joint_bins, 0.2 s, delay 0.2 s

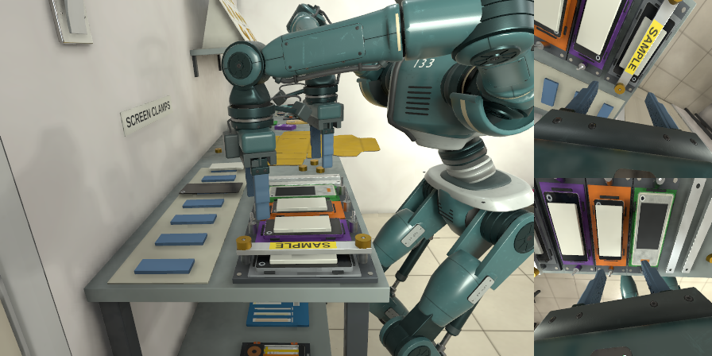R joints 122 -4 -109 87 -56 74 81, 375 96 120, 0 -1 -100, -1 -100 1, 62. L joints 118 39 -123 76 -65 82 29, 548 279 120, 1 -1 -100, 0 100 -1, 83. Torso joints 298. Base. Camera 620 799 343, -16 -93 -34, -98 19 -7

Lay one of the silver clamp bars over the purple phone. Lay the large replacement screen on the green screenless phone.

128 129 128 129 128 128 128 145 128 128 128 129 128 128 129 192 128 128 128 128
